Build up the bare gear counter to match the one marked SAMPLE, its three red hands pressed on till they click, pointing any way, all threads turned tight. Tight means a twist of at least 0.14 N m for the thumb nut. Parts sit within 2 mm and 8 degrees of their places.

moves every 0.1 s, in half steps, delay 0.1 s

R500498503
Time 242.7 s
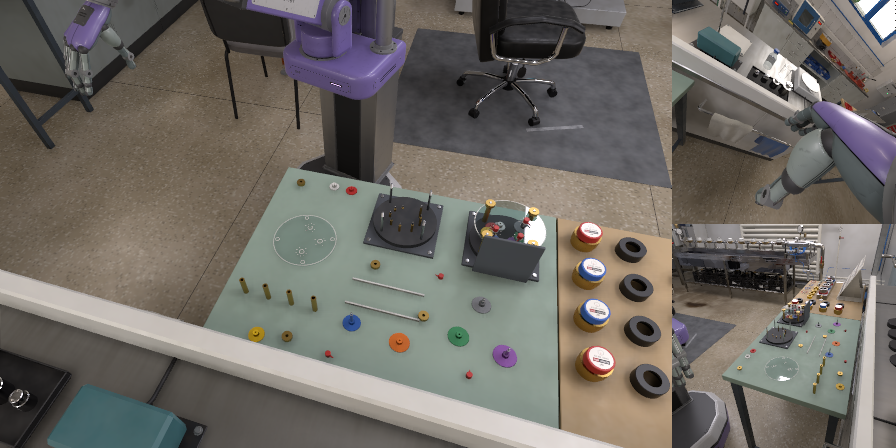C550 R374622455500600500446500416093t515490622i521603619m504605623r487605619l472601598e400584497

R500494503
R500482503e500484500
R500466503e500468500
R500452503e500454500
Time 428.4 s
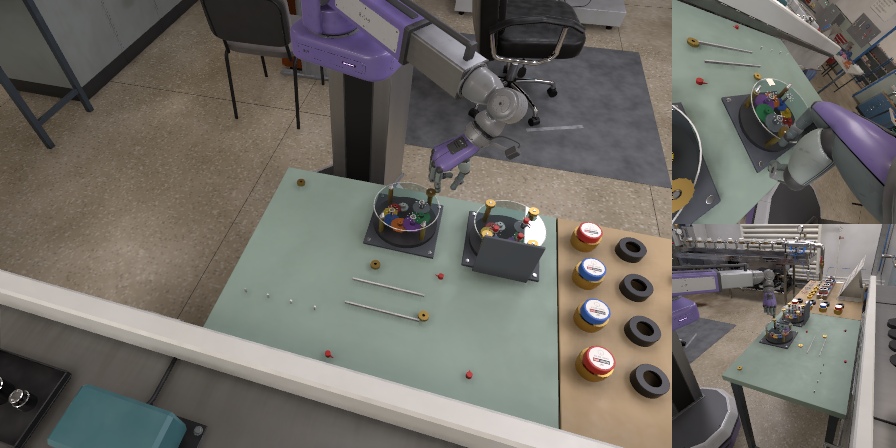C550 R555692435500600501402500478011t515524622i516564622m507536587r491532579l482532570e566639466

R496498489i499508501
R494498489i499509500
R491498489i499510501
R488498489i499511501
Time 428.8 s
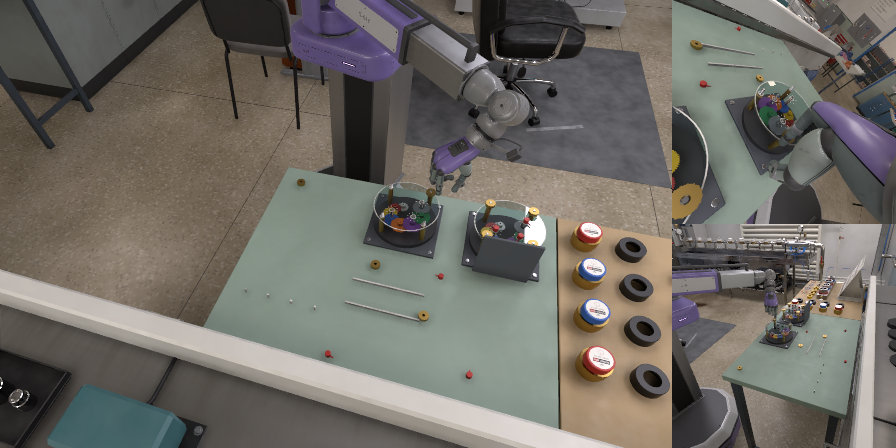C550 R555692433500600501402500478011t515524622i515564622m507536587r491532579l482532570e566639464

R485498492i499513501
R483498495i499515500
R480498498i499516500
R479498503i498516500
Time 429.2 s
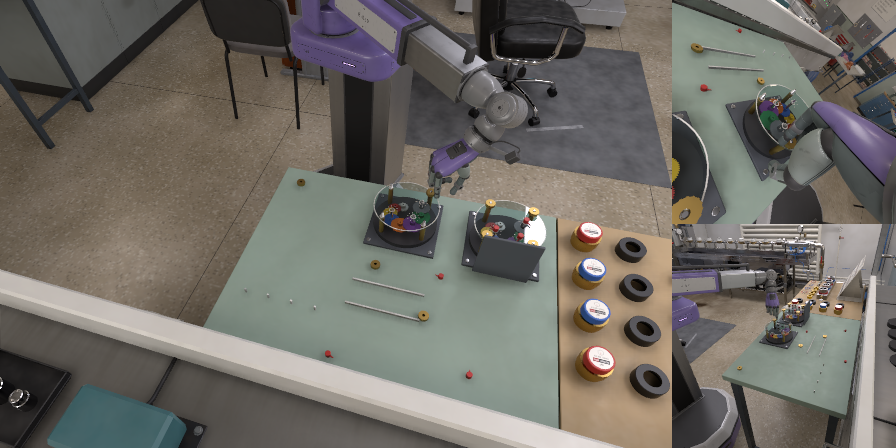C550 R553692431500600500402500478011t515524622i517565623m507536587r491532579l482532570e565639462

R500498503500500500500i497516500
R507498501i497510499
Ri499499499
Ri500494500
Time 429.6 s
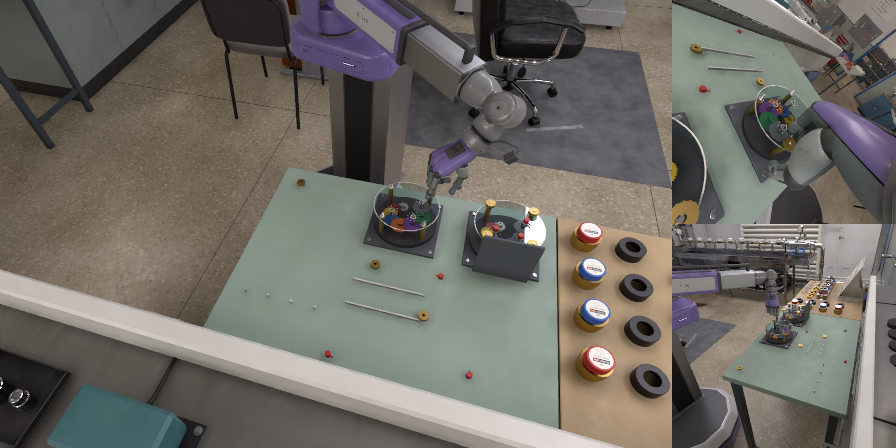C550 R553692431500600500403500478020t515524622i514583623m507536587r491532579l482532570e565639462

Ri500492500
Ri500491500
Ri500490500
Ri501489499
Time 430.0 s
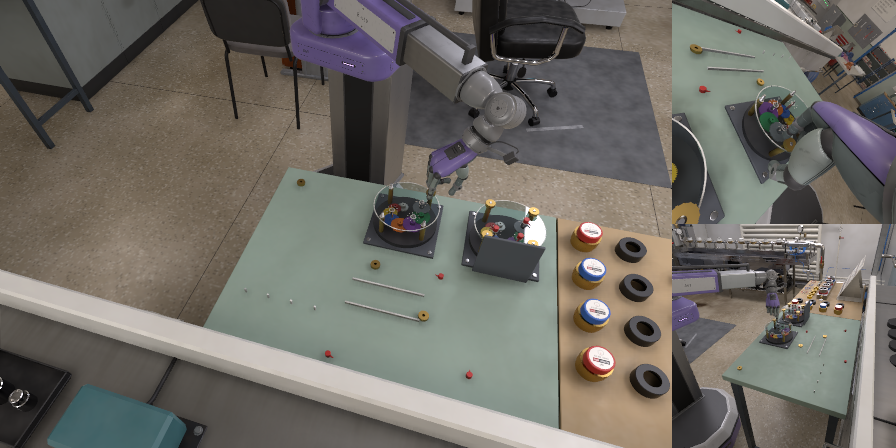C550 R552692431500600500403500478018t515524622i514578623m507536587r491532579l482532570e564639462

Ri501490499
R500500500i500491499
R501498496i500492499
R501490496
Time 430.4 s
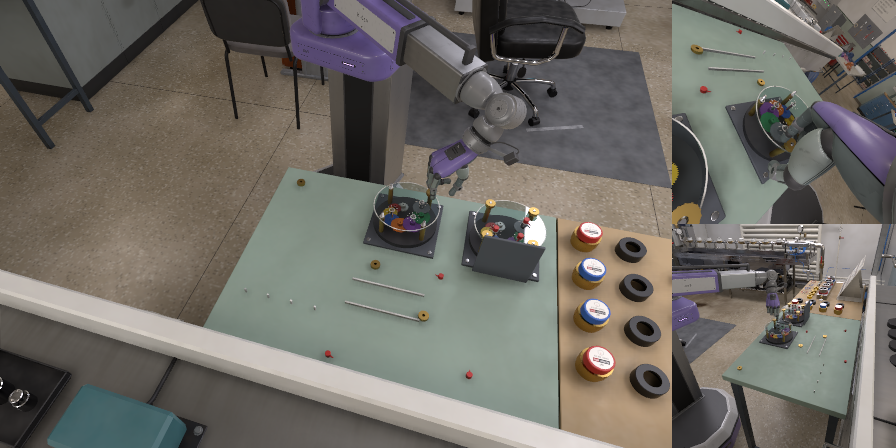C550 R553692430500600500403500478014t515524622i515570622m507536587r491532579l482532570e565639461

R498474499i500499500
R482462508500504500500i500504501
R457454518500510500500i500505501
R424462529500518500500
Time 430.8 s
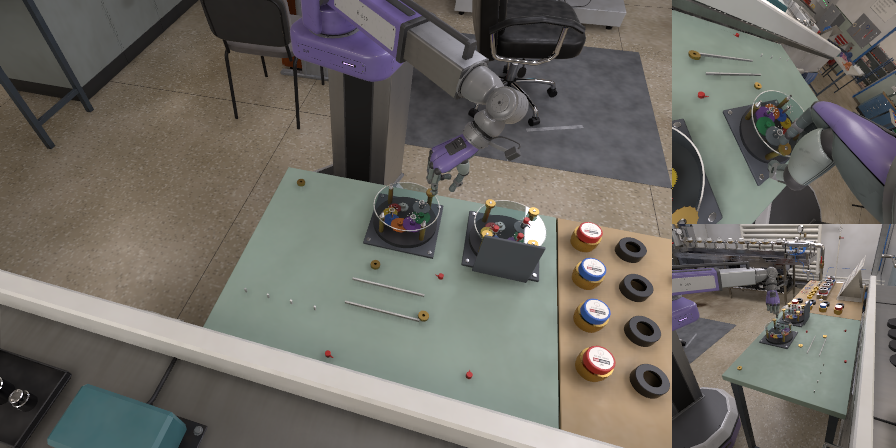C550 R551687431500600500402500479013t515524622i515568623m507536587r491532579l482532570e564636461

R395478541500524500500
R376494548500528500500
R367498551500530500500
R366498553499530502500
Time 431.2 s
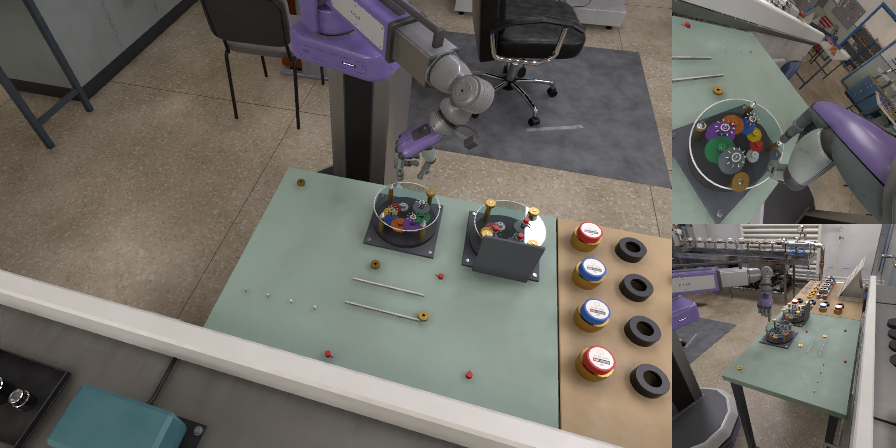C550 R530683439501600500400501496014t515524622i515570623m507536587r491532579l482532570e548631465

R363498553500532503500
R363502553500532503500
R364506551502530501500
R366524553502530501500
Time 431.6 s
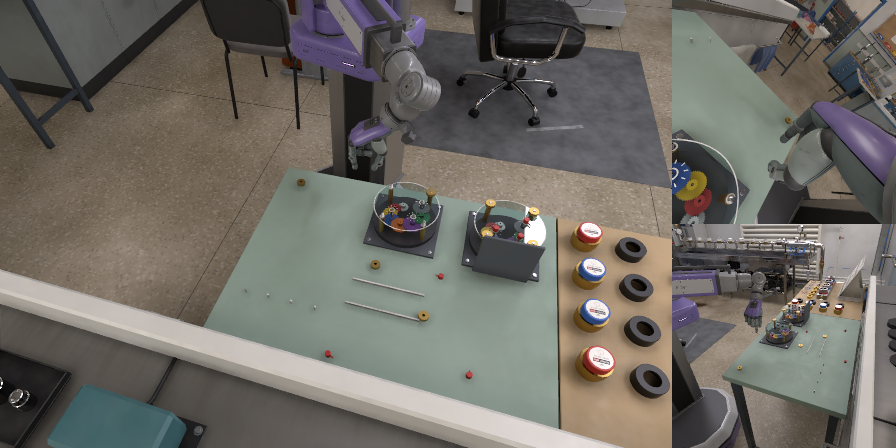C550 R503683449501600500401501517014t515524622i515571623m507536587r491532579l482532570e526631471

R365550554502530501500
R367576551500530503500
R374590549500530503500
R398580541500524503500
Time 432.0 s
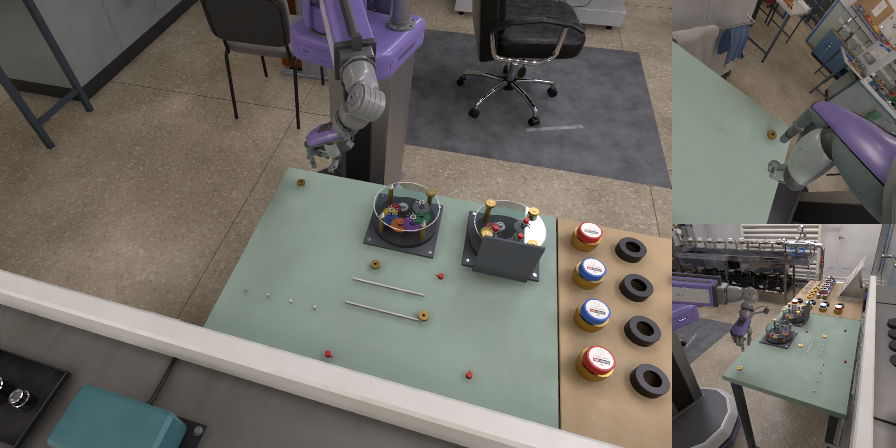C550 R477694459501600500407501536014t515524622i515571623m507536587r491532579l482532570e503638477

R430556529502516501500
R461530517502508501500
R483514507499504502500
hold
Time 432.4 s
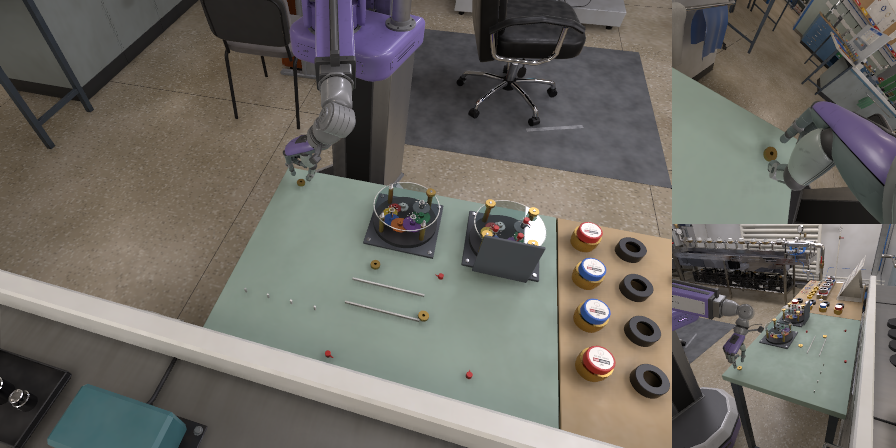C550 R465705464501600500411500546014t515524622i515571623m507536587r491532579l482532570e491648479

hold
hold
R499506502
R499512502
R499518502
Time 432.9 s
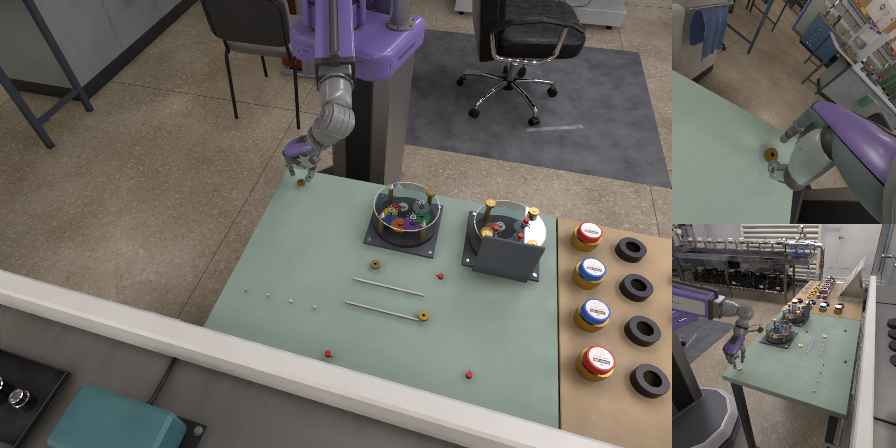C550 R464705464500600500411500546014t515524622i515571623m507536587r491532579l482532570e490649479

R500520500
R500520500
R499514502
R499508502
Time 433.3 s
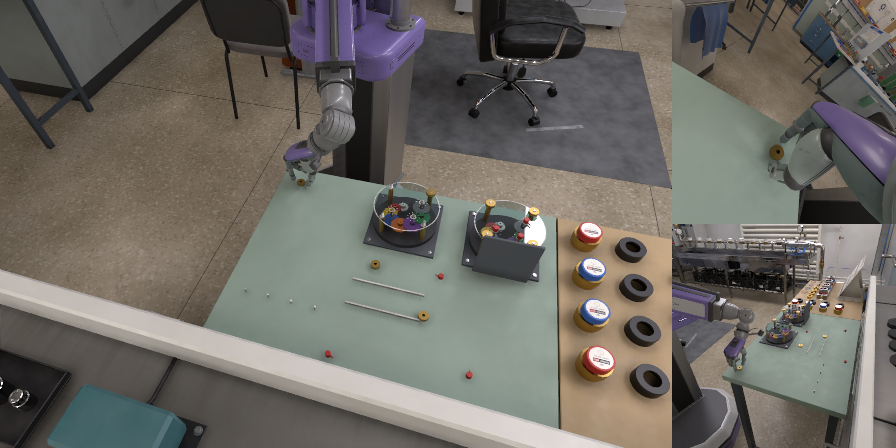C550 R465710464500600500411500546014t515524622i515571623m507536587r491532579l482532570e491652479

R499502502
hold
hold
Rt500504500i500498500
Rt500505500i500496500
